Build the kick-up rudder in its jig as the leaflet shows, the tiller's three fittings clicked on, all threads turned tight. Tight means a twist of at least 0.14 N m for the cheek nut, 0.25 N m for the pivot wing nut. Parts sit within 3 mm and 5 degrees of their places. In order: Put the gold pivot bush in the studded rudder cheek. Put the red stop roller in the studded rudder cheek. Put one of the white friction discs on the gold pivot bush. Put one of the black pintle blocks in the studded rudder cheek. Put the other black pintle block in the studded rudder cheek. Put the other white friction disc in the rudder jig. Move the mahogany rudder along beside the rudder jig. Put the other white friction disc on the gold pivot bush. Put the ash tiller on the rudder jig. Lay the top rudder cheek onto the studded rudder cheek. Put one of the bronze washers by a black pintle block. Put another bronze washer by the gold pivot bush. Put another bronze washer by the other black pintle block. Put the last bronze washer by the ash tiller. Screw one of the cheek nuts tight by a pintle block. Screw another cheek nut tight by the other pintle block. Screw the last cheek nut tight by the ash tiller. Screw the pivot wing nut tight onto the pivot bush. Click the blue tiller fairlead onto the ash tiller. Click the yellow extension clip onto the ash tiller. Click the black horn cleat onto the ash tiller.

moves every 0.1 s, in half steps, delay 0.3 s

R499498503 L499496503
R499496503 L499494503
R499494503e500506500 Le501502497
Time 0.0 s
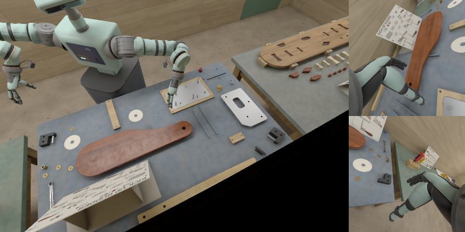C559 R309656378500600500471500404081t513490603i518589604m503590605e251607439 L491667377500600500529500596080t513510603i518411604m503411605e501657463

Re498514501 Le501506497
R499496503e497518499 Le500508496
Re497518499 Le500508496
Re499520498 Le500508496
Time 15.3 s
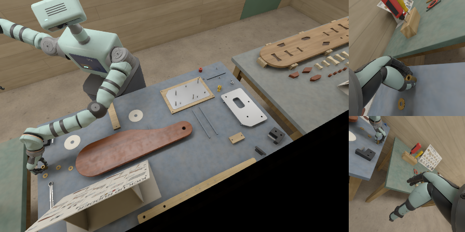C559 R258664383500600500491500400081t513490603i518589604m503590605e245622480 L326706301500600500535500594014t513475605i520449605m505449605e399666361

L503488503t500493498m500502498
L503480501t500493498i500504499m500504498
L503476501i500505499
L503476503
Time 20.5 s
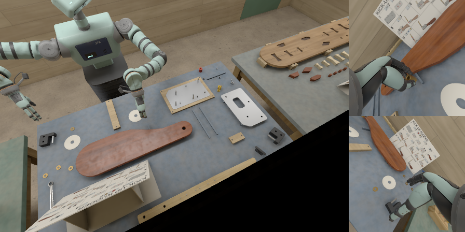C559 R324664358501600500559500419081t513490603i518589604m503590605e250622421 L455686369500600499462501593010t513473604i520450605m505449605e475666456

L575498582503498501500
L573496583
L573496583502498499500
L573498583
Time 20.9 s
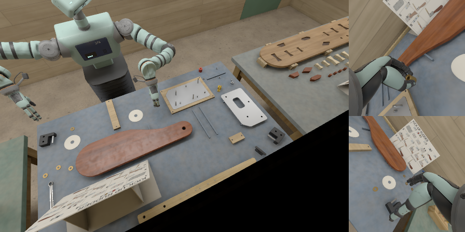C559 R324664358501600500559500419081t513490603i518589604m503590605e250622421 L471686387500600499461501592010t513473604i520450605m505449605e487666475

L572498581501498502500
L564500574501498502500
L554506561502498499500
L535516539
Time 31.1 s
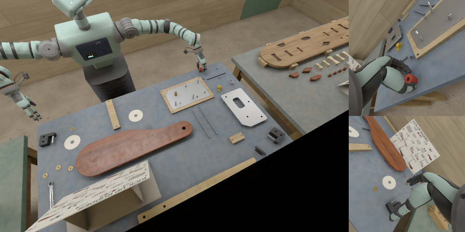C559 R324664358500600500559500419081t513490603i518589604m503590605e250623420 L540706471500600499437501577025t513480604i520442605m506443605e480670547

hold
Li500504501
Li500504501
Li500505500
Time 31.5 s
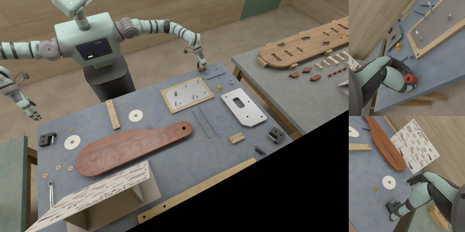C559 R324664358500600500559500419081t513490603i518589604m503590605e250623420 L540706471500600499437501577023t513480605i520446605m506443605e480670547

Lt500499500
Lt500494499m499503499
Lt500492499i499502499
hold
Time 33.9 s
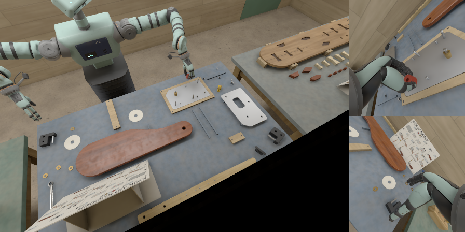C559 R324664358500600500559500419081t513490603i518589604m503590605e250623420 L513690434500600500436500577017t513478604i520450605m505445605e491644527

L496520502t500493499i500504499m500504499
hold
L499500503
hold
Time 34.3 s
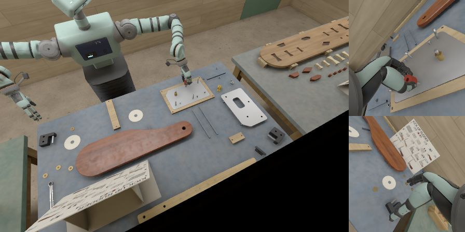C559 R324664358500600500559500419081t513490603i518589604m503590605e250622420 L511697431500600499437500577018t513478604i520450605m505445605e492651525

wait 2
L498498501
L497500499
L498502501
L499506503
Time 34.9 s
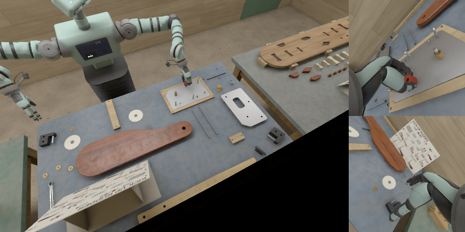C559 R324664358500600500559500419081t513490603i518589604m503590605e250622420 L511698431500600499437501577018t513478605i521450605m505445605e492651525

L499510503
L498510501
L498514501
L499516503
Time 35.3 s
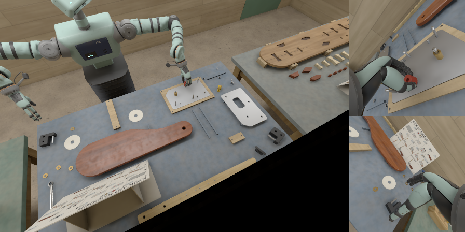C559 R324664358500600500559500419081t513490603i518589604m503590605e250622420 L511700431500600499437501577018t513478605i521450605m505445605e492653524

L499510503
hold
hold
Lt500496499i499502499m500502499
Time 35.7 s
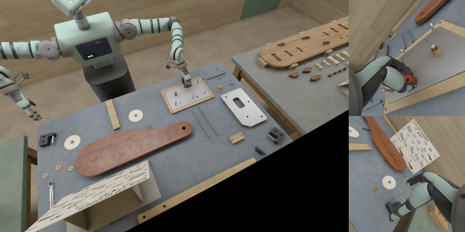C559 R324664358500600500559500419081t513490603i518589604m503590605e250622420 L511703431500600499437500577018t513478605i521450605m505445605e492655524

Lt501500500i500501500m500501500
Lt500501500i500499500m500499500
Lt500502500i500498500m500498500
Lt500502500i500497500m500497500
Lt500503500i500497500m500497500
Lt500507500i500488500m500492500
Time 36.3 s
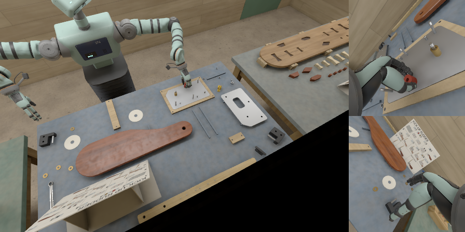C559 R324664358500600500559500419081t513490603i518589604m503590605e250622420 L511703431500600499437500577020t513480605i521450605m505444605e492655524

Lt500504500m500494500
hold
hold
hold
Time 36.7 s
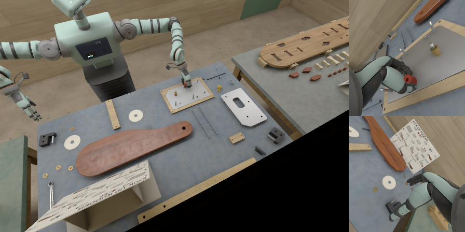C559 R324664358500600500559500419081t513490603i518589604m503590605e250622420 L511704431500600499437500577031t513484605i521442606m505439605e492655524

hold
L499490503
L499480503
L498468501
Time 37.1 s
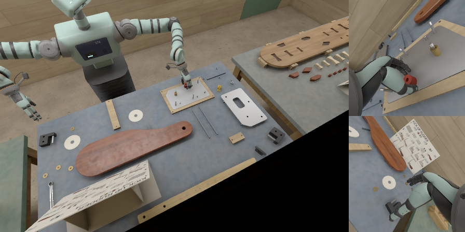C559 R324664358500600500559500419081t513490603i518589604m503590605e250622420 L511703431500600499437501577036t513485605i520437605m505436605e492655524

L498458501
L499450503
L499446503
L499456503
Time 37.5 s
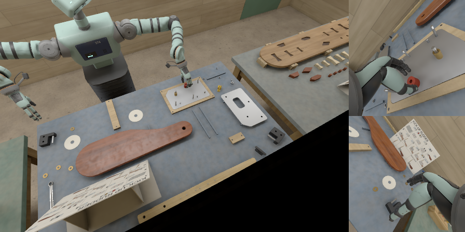C559 R324664358500600500559500419081t513490603i518589604m503590605e250622420 L511697431500600499437501577036t513485605i520437605m505436605e492651524

L499478503
hold
L501496502
hold
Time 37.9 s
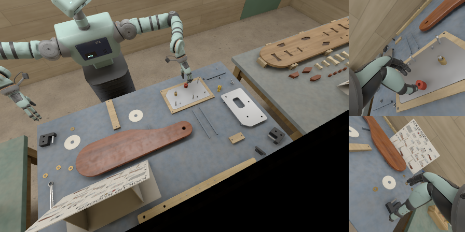C559 R324664358500600500559500419081t513490603i518589604m503590605e250622420 L511689431500600499437501577036t513485605i520437605m505436605e492646524

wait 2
Rm500499500
Ri498500500m500487500
Ri497500500m500460488
Ri496500500m501453471
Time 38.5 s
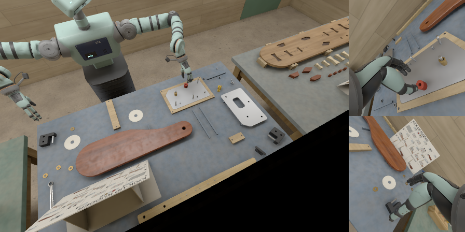C559 R324664358500600500559500419081t513490603i518589604m503589605e250622420 L511689431500600499437501577036t513485605i520437605m505436605e492646524

Ri497500500m502463460
Ri498500500m502483468
hold
hold
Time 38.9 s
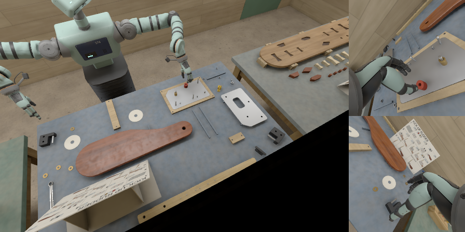C559 R324664358500600500559500419062t513490603i514589604m505539573e250622420 L511689431500600499437501577036t513485605i520437605m505436605e492646524

Rm500499498
R505508498t500505501i500495501
R517528488500498500500t500509500i499490499
R527550477t500512496i500489496 L498498501
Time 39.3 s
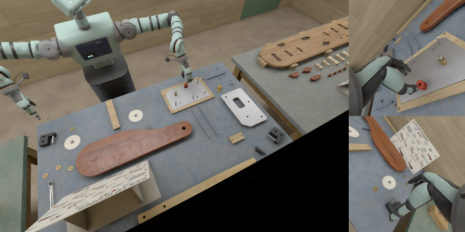C559 R324664358500600500559500419061t513489603i513589604m505537563e250622420 L511689431500600499437501577036t513485605i520437605m505436605e492646524

R537566470500498500500t500513489i500488489
R542572468t500512487i500489488
R544574467498496501500t500510490i500490491
R542574468t500502499i500499500
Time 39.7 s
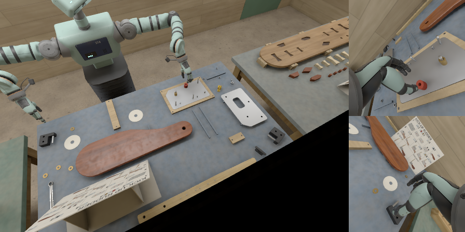C559 R330674353500600501560500420041t513503601i513575600m505536563e252634410 L511689431500600499437501577036t513485605i520437605m505436605e492646524

R540574471497498499500t500508499i501494499m500500498
R529570478497496499500t500502499i500498499m500501500
R518558485i500499497
R508538494t500500498i500501499m500500501
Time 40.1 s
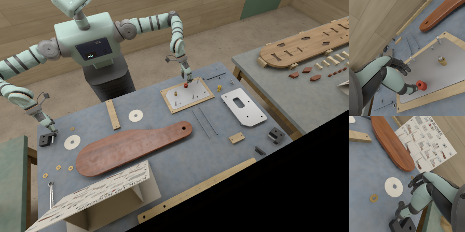C559 R339692345500600501562501421028t513511593i513568594m505536562e260650400 L511689431500600499437501577036t513485605i520437605m505436605e492646524

R502516499
hold
hold
hold
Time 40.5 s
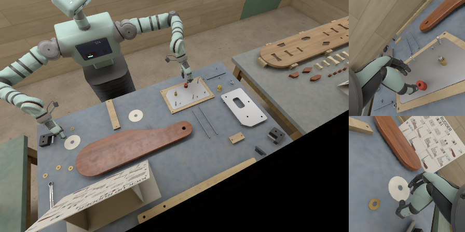C559 R342701343500600500563500422025t513514591i513566591m505537563e263656398 L511689431500600499437501577036t513485605i520437605m505436605e492646524

hold
R508512494
R517526488
R513532490
R506532495
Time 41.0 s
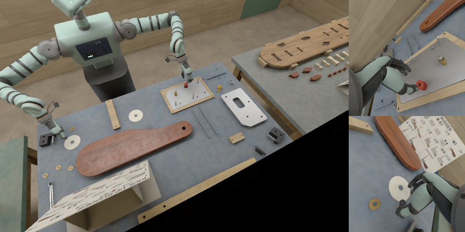C559 R343702343500600500563500422025t513514590i513566591m505537563e263657397 L511689431500600499437501577036t513485605i520437605m505436605e492646524

R500526500500500500500
R499520503
R498516501
R498514501
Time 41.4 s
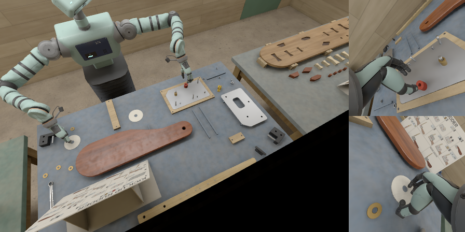C559 R345710341500600500563500422025t513514590i513566591m505537563e266662396 L511689431500600499437500577036t513485605i520437605m505436605e492646524

R499508503
hold
hold
Rt501504500i501495501
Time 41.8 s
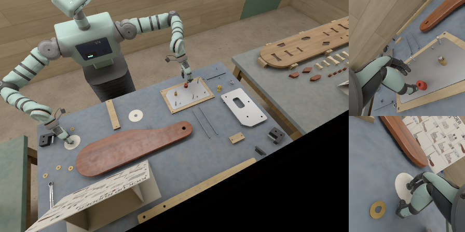C559 R345712341500600500563500422025t513514590i513565591m505537563e266664396 L511689431500600499437501577036t513485605i520437605m505436605e492646524

hold
hold
Rt500502500i500496500
Ri500496500
Rt500501500i500496501
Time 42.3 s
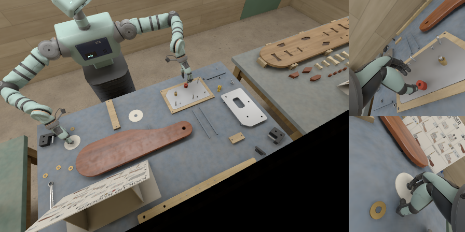C559 R345712341500600500563500422019t514517590i514562591m505537563e266664396 L511689431500600499437500577036t513485605i520437605m505436605e492646524

Rt500499500i500499500
Rt500502499i500497499m500500498
Rm500500497
R496500502t500504500i500496500
Rt500504499i500495499m500500497
Ri501494499m500500497
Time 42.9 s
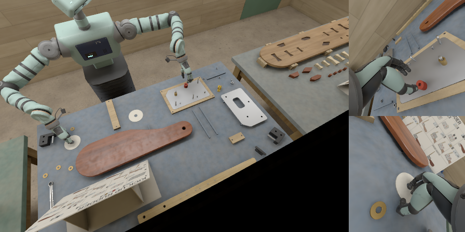C559 R345712341500600500563500422018t514518590i514560591m505537561e266664396 L511689431500600499437501577036t513485605i520437605m505436605e492646524

R498498501t500506499i501493499
R498494501
R497488503t500507498i501493498m500500497
R497482503t500504498i500495498
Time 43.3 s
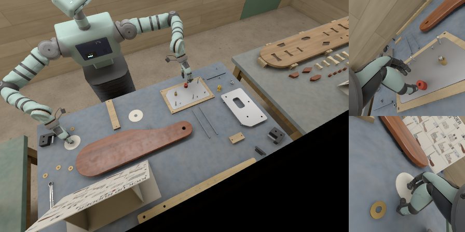C559 R345712341500600500563500422018t514518591i514560591m505537557e266664396 L511689431500600499437501577036t513485605i520437605m505436605e492646524

R498478501i500496499
R500478500m500501499
R504466505
R514448511t501503499i501495498
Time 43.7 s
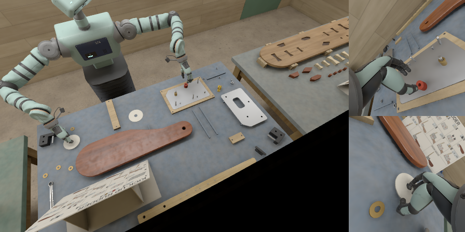C559 R345709341500600500563500422018t514518591i514560592m505537555e266662396 L511689431500600499437501577036t513485605i520437605m505436605e492646524

R535446524
R565460541
R585478551t500503499
R593490554t500504499i501494498
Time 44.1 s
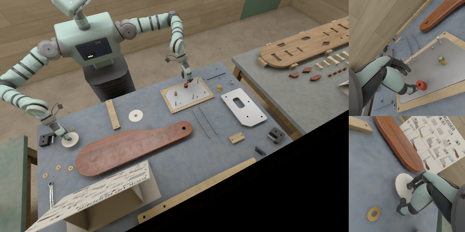C559 R351700345500600500563500422018t514518591i514560592m505538554e267659394 L511689431500600499437501577036t513485605i520437605m505436605e492646524

R594496556t499505499m500500499
R591496555t499506498i501493497
R589496556t500507498i501492497
R590498558i501491497m500500499
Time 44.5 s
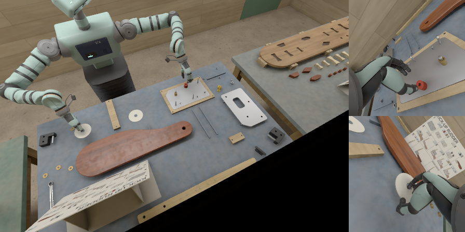C559 R369698355500600500563500422018t514518591i514560592m505538554e281662387 L512689431500600499437500577036t513485605i520437605m505436605e492646524

R587504555
R579512548
R556512536
R524506518
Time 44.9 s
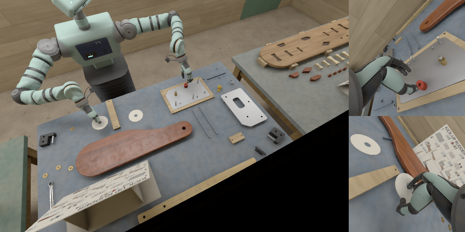C559 R389699367499600500563500422018t514518591i514560592m505538553e300664382 L512689431500600499437500577036t513485605i520437605m505436605e492646524

R502500505t500506498i501492497
Rt500504499i501495498
Rt500503499i501496498m500500501
hold
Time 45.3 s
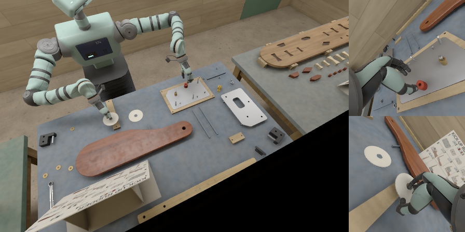C559 R397701372499600500563500422018t514518591i514560592m505538553e308666382 L512689431500600499437500577036t513485605i520437605m505436605e492646524

hold
R508514507m500500501
R514528511
R509528509
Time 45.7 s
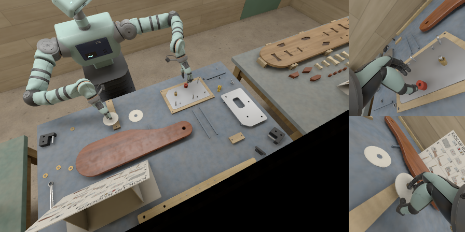C559 R397701372500600500563500422018t514518591i514560592m505538554e308666382 L512689431500600499437500577036t513485605i520437605m505436605e492646524

R502522504
R499516503499498498500
R496512502
R496506502
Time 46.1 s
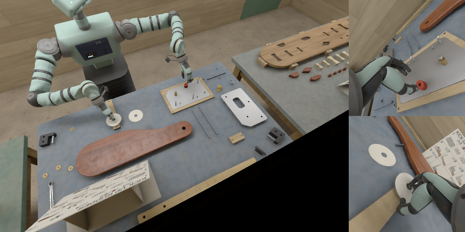C559 R400708373500600500563500422018t514518591i514560592m505538554e310670383 L512689431500600499437500577036t513485605i520437605m505436605e492646524

Ri501495499
Rt500504499i501494498m500500499
Rt500505499i501493498
Rt500504499i501494499
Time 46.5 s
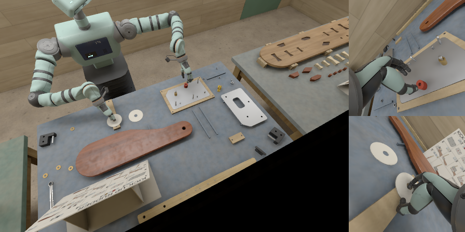C559 R400708373500600500564499423018t514518590i514560591m505538554e310671383 L512689431500600499437501577036t513485605i520437605m505436605e492646524

Rt500501500i500498500
Rt500499500i500501500m500500501
Rt500498500i500502500
Rt500497500i500503500
Rt499496501i499504501
Ri499504501
Rt499496501i499504501
R496500502t500495501i500504501
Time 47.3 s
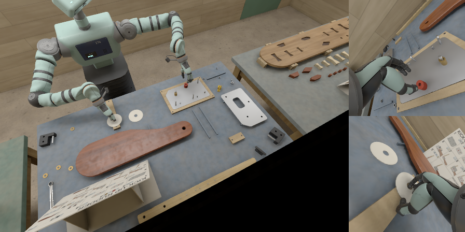C559 R400709373500600500564500423021t514516590i514563590m505538554e310672383 L512689431500600499437501577036t513485605i520437605m505436605e492646524

R496492502
R496480502t500495501i499503501
R498464501t500498501i500500501m500500501
R498454501t500501500m500499504
R498452501i500499500m500500505
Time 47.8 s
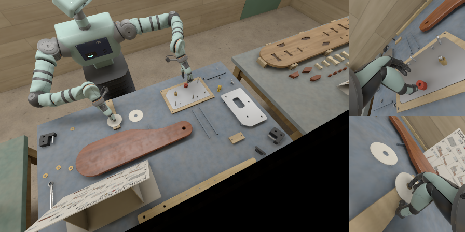C559 R400707373500600500564500423027t514512591i514566591m505538554e310670383 L512689431500600499437500577036t513485605i520437605m505436605e492646524

R496458502m500500505
R496474502t500501500m500500504
Rm500499503
R498496501
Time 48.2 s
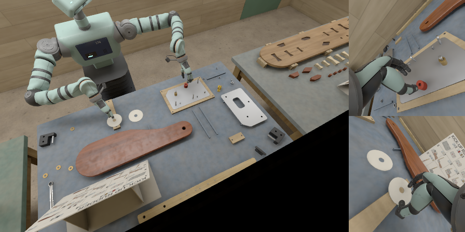C559 R400697374500600500564500423026t514513591i514565591m505537560e311665381 L512689431500600499437501577036t513485605i520437605m505436605e492646524

Rm500500501
hold
Lt500505501i500492500m500497500
Lt500520500i499477497m500484500
Lt500535493i498464491m499470495
Lt500538486i497465488m498463490
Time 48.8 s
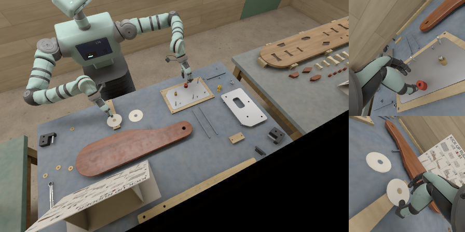C559 R400697373500600500564500423025t514513591i514565591m505537562e311664381 L512689431500600499437501577036t513485605i520436605m505436605e492646524

Lt499528486i498477489m498469487
Lt499515489i499486491m499481490
Lt500506493m500490493
hold
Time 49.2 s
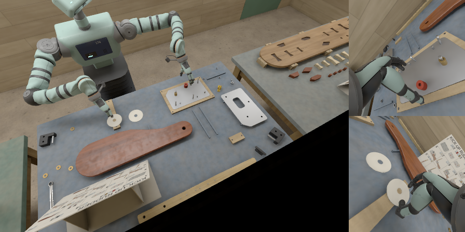C559 R400697373500600500564500423025t514513591i514565591m505537562e311664381 L512689431500600499437501577080t512525596i518397595m504399598e492646524

R493496499 L494496501500502500500t501498501i500504503m500503502
R472488495500502500500 L473496488500508500500t501492507i500511508m500510508
R446480492 L449496475500516500500t500489509i500513509m500511509
R421474486 L428494463499524498500t500490508i500509506m500511508
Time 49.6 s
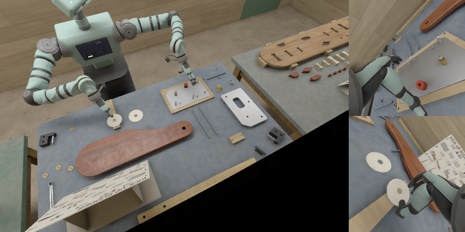C559 R399697373500600500564500423025t514513591i514565591m505537562e310664381 L511689431500600499437500578080t512531589i518390590m504390591e492646524

R406470481 L413494454499528498500i500505503m500505503
R401468481502502499500 L407494450498530501500t500496502i500503502m500504502
R401468481 L407496450498532501500t500500501i500500501m500501500
R401468481501502502500 L408496452498532501500t500503497i500503501m500503501e500546432
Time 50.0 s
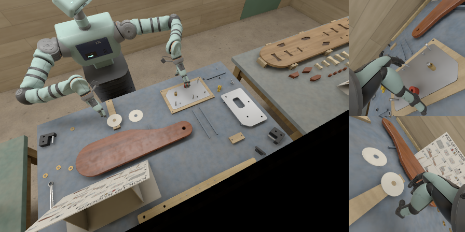C559 R386693371500600500563499422025t514513591i514565591m505537562e295660382 L500689424501600499448501586080t513520598i518403599m504402601e493652518

R401466481 L407496450498530501500t500503498i500501500m500501500e495544427
R401466481501502502500 L407496450498530501500t500497501i500502501m500499500e491538423
R401466481 L410494451498532501500t500497502i500499500m500499501
R401468481 L410496451500532500500t502497501
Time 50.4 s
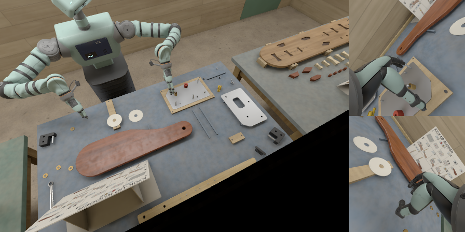C559 R365686366501600500562499422025t514513591i514565591m505537562e273652390 L479689413500600499470501595080t513520599i518405601m504405601e494661503

R404466482500502500500 L410494451498530501500t500499500m500501500
R411470483 L410496451498530501500
R421472486501502502500 L410496451498532501500t499500500
R440478490 L410496451498532501500e460524422
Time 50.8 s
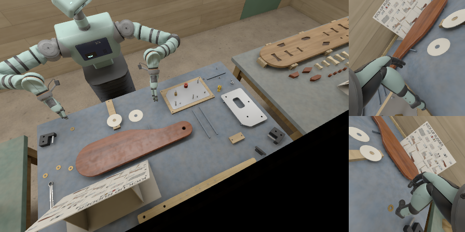C559 R341678361501600500561499421025t514513591i514565591m505537562e256640405 L456688399500600498497502600080t514517600i518405601m504404602e490666486

R460484494500502500500 L411496450496530502500
R479490497 L411496450496530502500
R492494501 L410496453498530501500
L410496453498530501500
